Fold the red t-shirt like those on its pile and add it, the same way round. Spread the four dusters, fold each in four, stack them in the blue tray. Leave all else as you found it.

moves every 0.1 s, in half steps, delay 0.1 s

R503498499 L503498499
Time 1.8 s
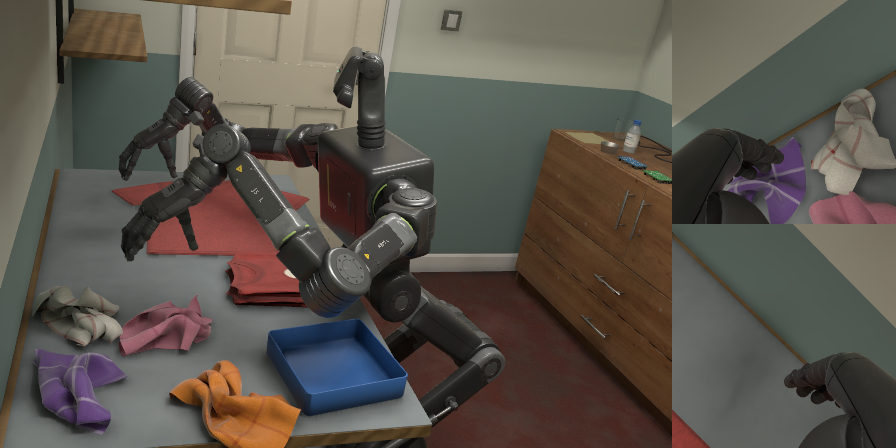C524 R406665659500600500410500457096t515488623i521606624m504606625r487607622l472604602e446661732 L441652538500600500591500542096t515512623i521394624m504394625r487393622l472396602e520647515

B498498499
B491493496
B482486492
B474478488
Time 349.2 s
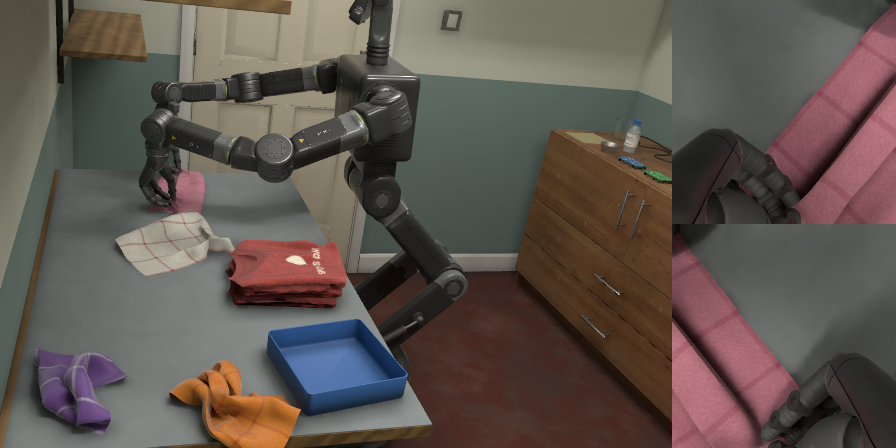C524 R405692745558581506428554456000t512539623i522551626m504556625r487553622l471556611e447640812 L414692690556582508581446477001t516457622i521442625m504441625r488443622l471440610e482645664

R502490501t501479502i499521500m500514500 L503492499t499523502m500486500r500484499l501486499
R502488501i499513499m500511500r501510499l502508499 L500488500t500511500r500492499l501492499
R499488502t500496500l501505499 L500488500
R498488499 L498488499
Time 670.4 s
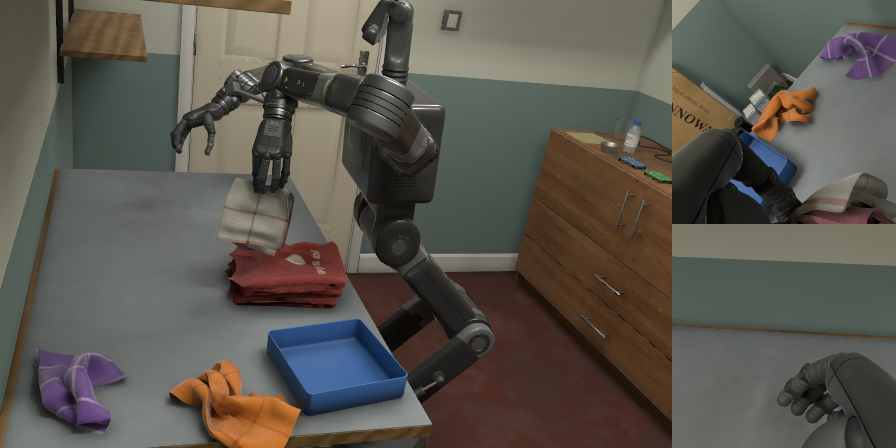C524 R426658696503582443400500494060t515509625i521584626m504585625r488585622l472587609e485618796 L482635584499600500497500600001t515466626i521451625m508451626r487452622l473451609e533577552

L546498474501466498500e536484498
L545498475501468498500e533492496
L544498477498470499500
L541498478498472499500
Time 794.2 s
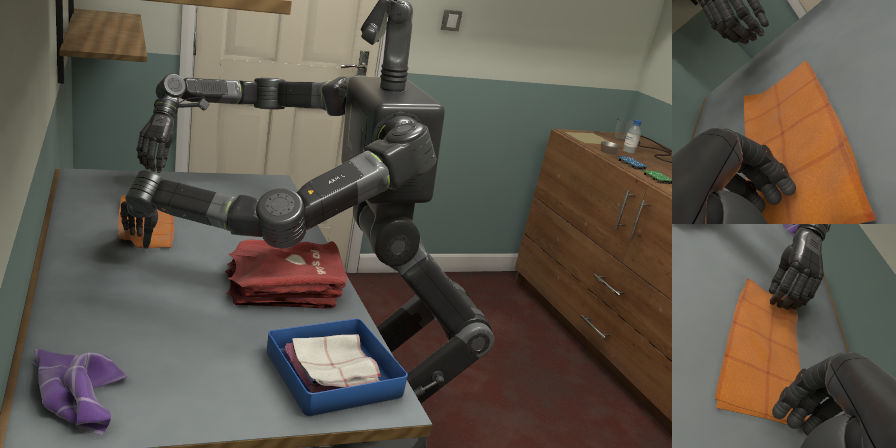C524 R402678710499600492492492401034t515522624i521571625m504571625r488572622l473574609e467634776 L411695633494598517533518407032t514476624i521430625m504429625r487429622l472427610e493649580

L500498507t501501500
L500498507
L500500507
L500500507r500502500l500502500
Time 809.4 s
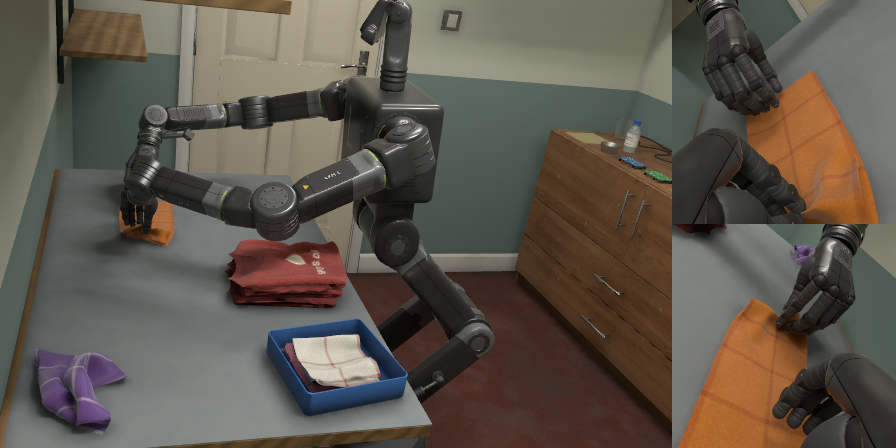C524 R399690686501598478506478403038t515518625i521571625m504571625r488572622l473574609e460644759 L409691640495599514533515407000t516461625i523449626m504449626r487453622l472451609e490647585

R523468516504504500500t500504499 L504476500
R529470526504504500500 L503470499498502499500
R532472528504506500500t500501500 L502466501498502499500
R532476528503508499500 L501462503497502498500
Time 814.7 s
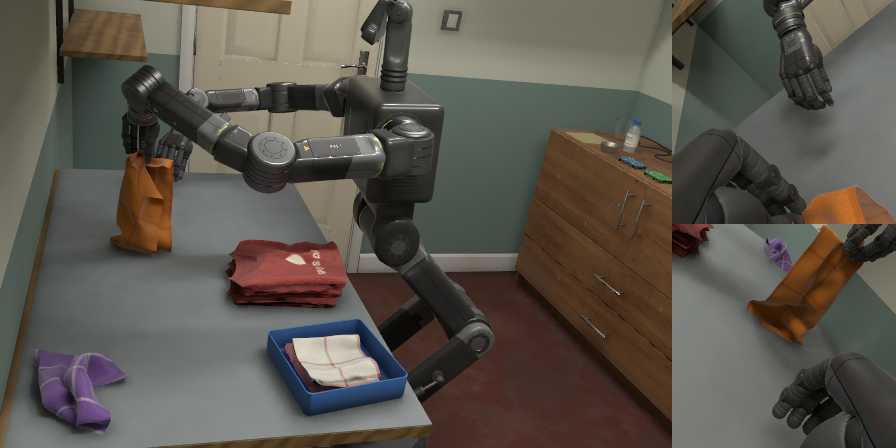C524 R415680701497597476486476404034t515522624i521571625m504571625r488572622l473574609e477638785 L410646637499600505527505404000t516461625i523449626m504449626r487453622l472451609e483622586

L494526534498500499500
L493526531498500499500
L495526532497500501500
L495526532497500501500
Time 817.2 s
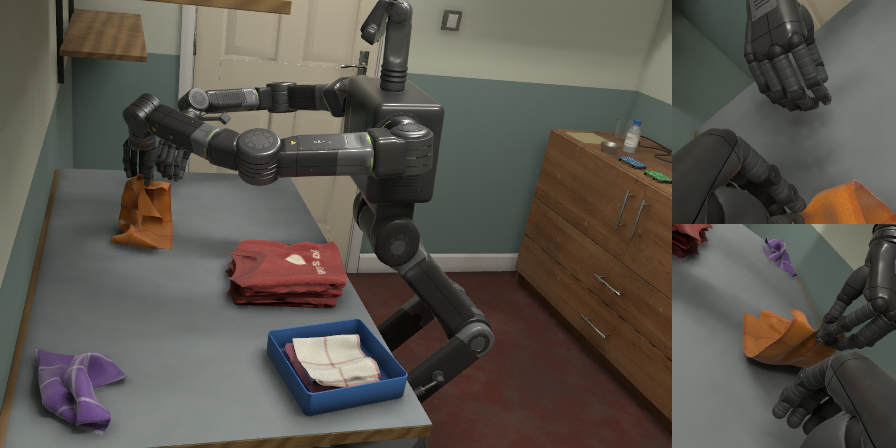C524 R416679701497597476483476404038t515520624i521573626m504574625r488574622l473577609e477637786 L404669662501600497529497404000t516460625i523449626m504449626r487453622l472451609e477627604

R506472494501520491500 L514464473506488501500
R506474494501522491500 L513464475508486502500
R505472496501524491500 L513462475508486502500
R505472496501526491500 L514460473508484502500
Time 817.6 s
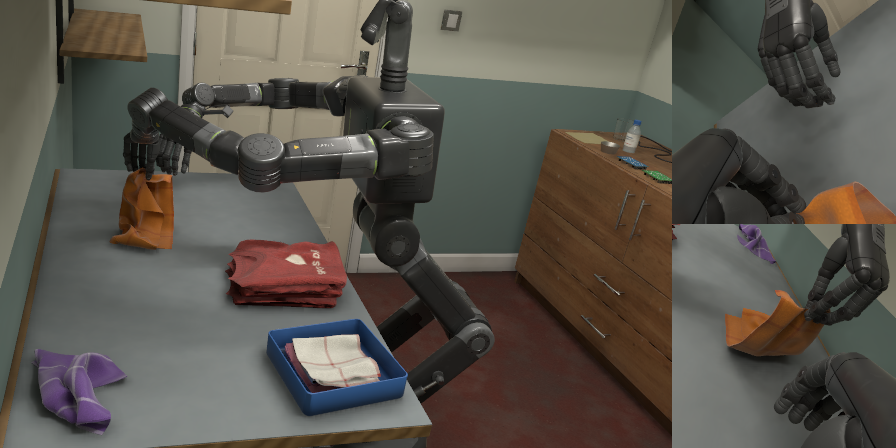C524 R416674701500597478467479408044t515517624i521576626m504576625r488577622l473579609e478634788 L406662657499600502537502407000t516460625i523449626m504449626r487453622l472451609e480627594

R506472494502526489500 L515456471507484504500
R504472493500528488500 L515456471507484504500e519488453
R504474493496528486500 L516458472507482504500
R504476493493528484500 L517458475509480505500
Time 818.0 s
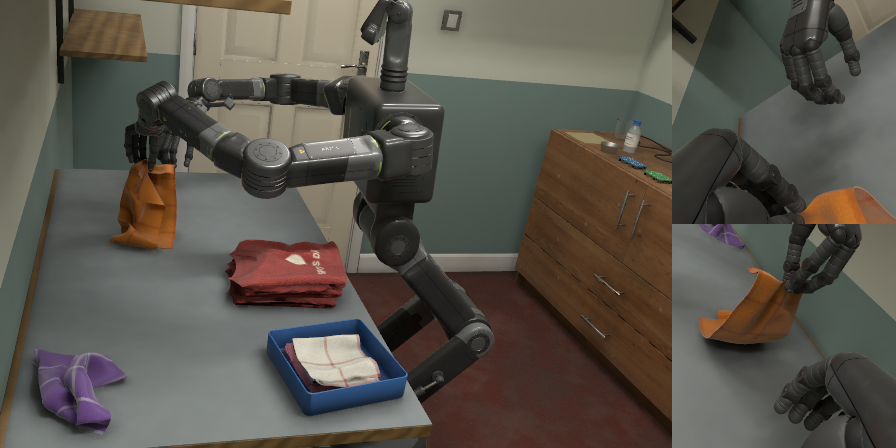C524 R417669700503597477449482416044t515517624i521576626m504576625r488577622l473579609e478631789 L408654652496600506548508412000t516460625i523449626m504449626r487453622l472451609e483625584

R506476494491528483500 L519458476509478508500
R506474494491528483500 L520458477509478508500
R504474493491528483500 L522458478509478508500
R505476491490530482500 L523458481509476508500
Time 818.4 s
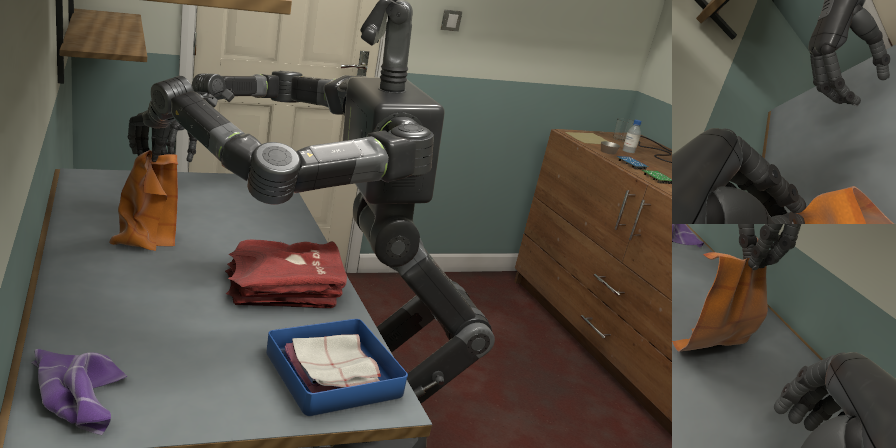C524 R417665699509595471433484427044t515517624i521576626m504576625r488577622l473579609e479630790 L411647648490599511559514420000t516460625i523449626m504449626r487453622l472451609e487624577

R505480491490530482500 L523460481509476508500
R507482492490530482500 L525460482509476508500
R507482492490530482500 L525460482509476508500
R508486491490530482500e501490503 L524462484509478508500e526486469
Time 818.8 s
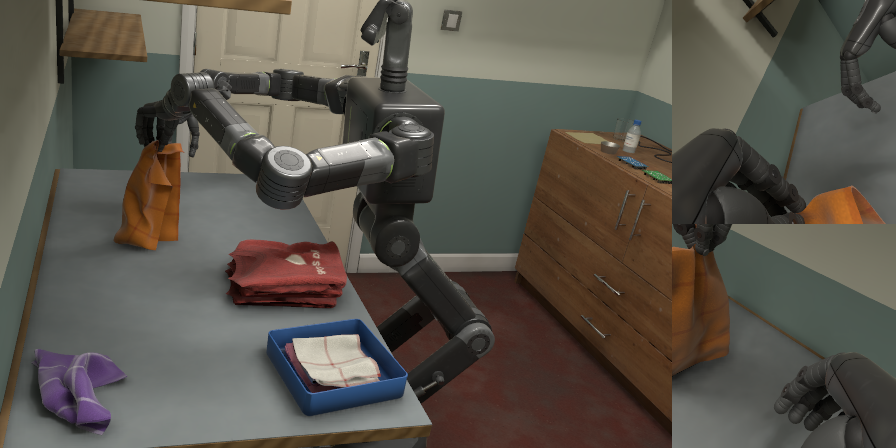C524 R418661697513591462418489444044t515517624i521576626m504576625r488577622l473579609e479629791 L415639644483597515570523432000t516460625i523449626m504449626r487453622l472451609e493623569

R507490488488528481500 L522462483508476510500
R508496486482522483500 L522464483507474511500
R506500485477518484500 L523464485506472510500
R507502483473512486500 L523466488504470509500
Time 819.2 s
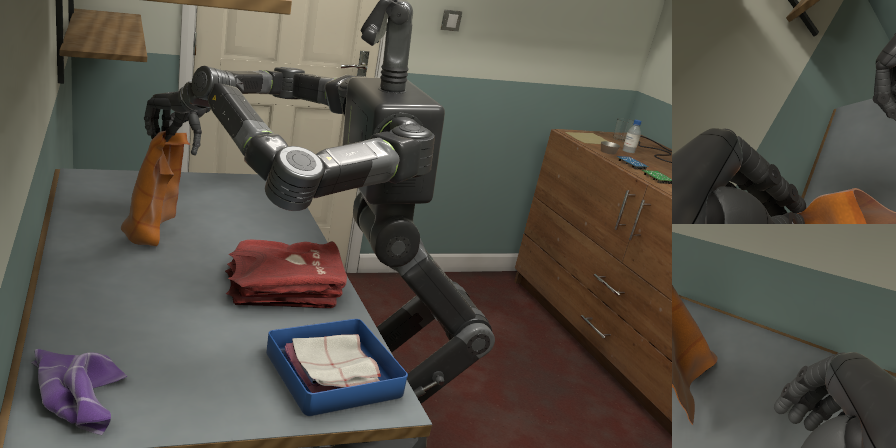C524 R419659694516586451408496462044t515517624i521576626m504576625r488577622l473579609e480628791 L418631641473595517579532447000t516460625i523449626m504449626r487453622l472451609e498620563

R508502479469510489500 L523466488503468511500
R505504475468508491500 L522468487503470511500
R505504473471508490500 L521468489503470511500
R504506470471508490500 L521470489503472511500
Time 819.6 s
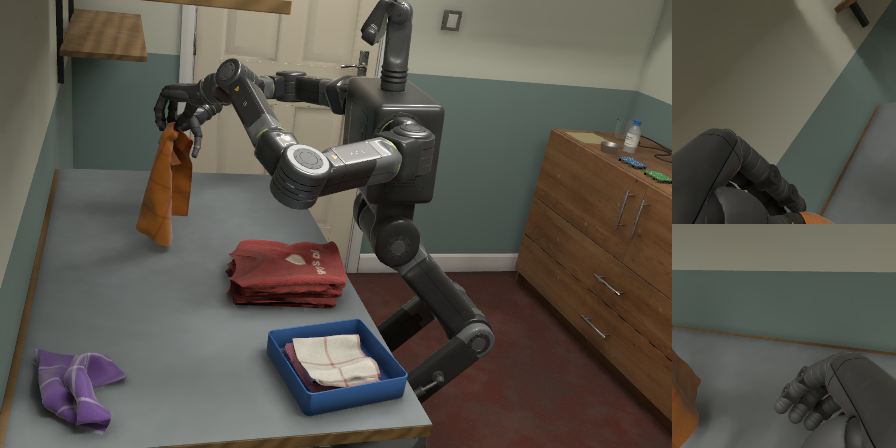C524 R420659690519572433405497470044t515517624i521576626m504576625r488577622l473579609e482630792 L422625638463592513585539466000t516460625i523449626m504449626r487453622l472451609e500618561

R503506467473508491500 L519472491503472511500
R503508467473508491500 L518474490503474511500
R505508468475506492500 L517474494503476511500
R504510470477506491500 L517476494502476508500
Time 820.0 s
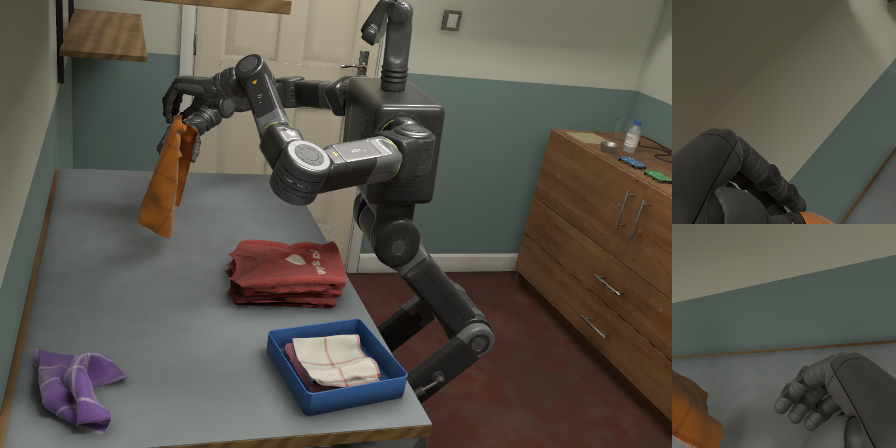C524 R421661682519554418403498476044t515517624i521576626m504576625r488577622l473579609e482636790 L425619636453588506587547486000t516460625i523449626m504449626r487453622l472451609e499615561

R504510470479506492500 L516480496502478508500
R503510472481506493500 L515482495500480507500
R504508474482506494500 L513484494501484505500
R503504483 L509488496501490503500
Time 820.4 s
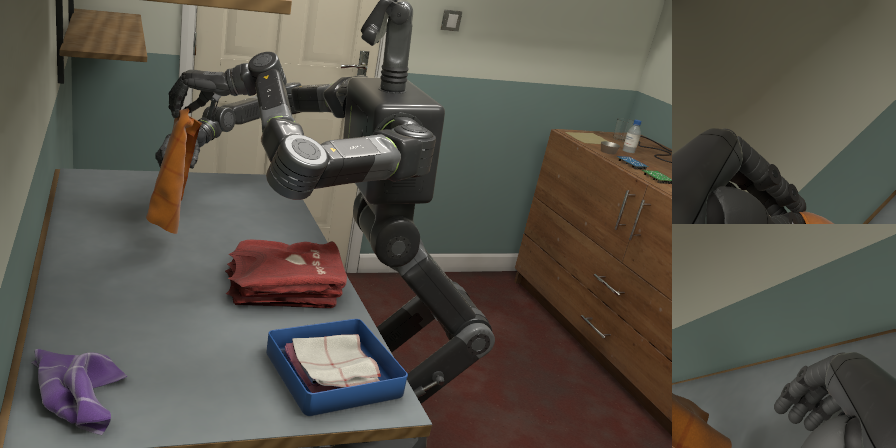C524 R421663676518540410402500480044t515517624i521576626m504576625r488577622l473579609e480641788 L428615635448585500585552499000t516460625i523449626m504449626r487453622l472451609e497613564

hold
hold
hold
hold
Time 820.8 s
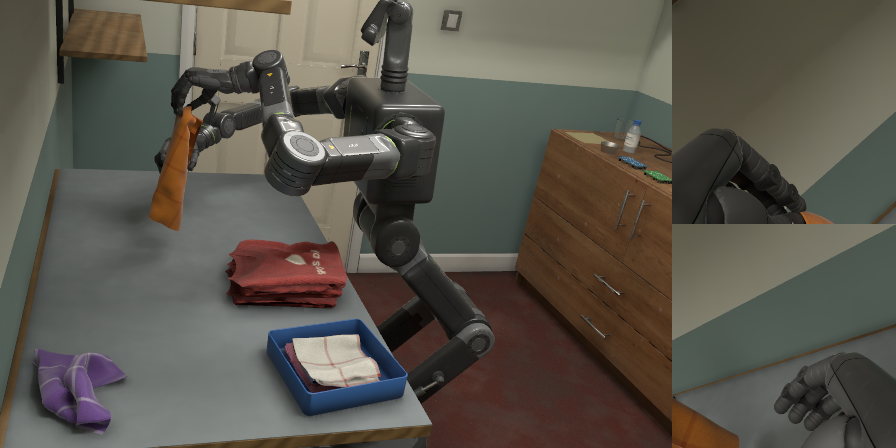C524 R421663675517538409402501482044t515517624i521576626m504576625r488577622l473579609e480642787 L429614635447585498585553502000t516460625i523449626m504449626r487453622l472451609e497613564

hold
hold
hold
hold
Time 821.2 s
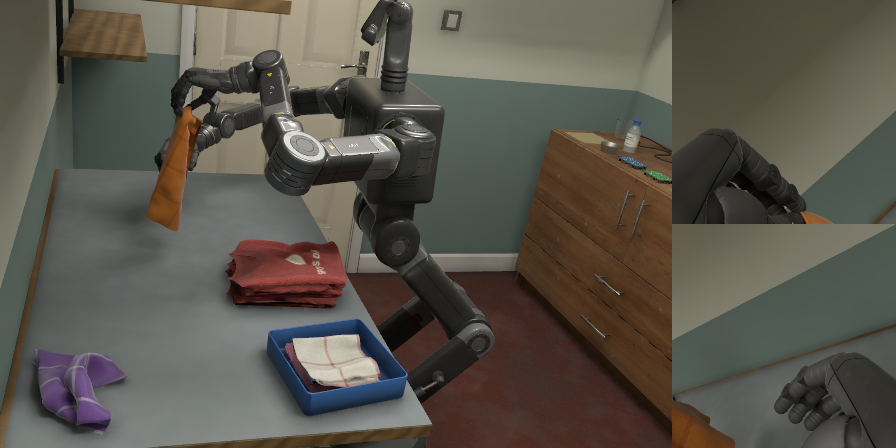C524 R421663675517538409402501482044t515517624i521576626m504576625r488577622l473579609e480642787 L428614635447585498585553502000t516460625i523449626m504449626r487453622l472451609e497613564

hold
hold
hold
hold
hold
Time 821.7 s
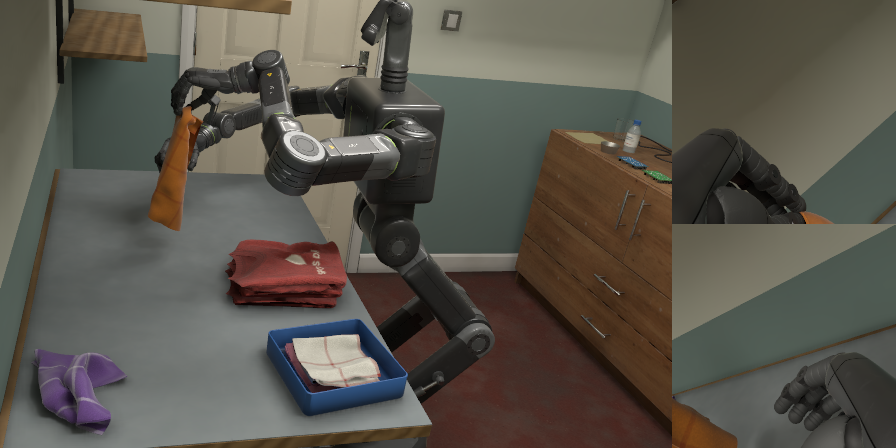C524 R421663675517538409402501482044t515517624i521576626m504576625r488577622l473579609e480642787 L428614635447585498585553502000t516460625i523449626m504449626r487453622l472451609e497613564

hold
hold
hold
hold
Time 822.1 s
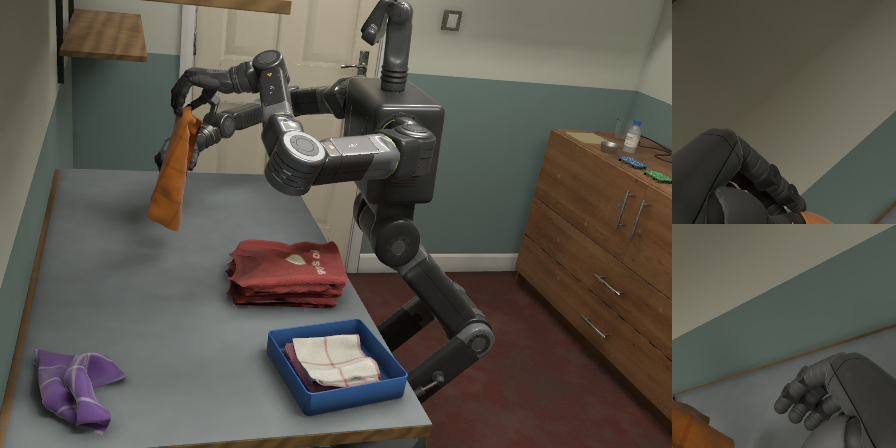C524 R421663675517538409402501482044t515517624i521576626m504576625r488577622l473579609e480642787 L428614635447585498585553502000t516460625i523449626m504449626r487453622l472451609e497613564

hold
hold
hold
hold
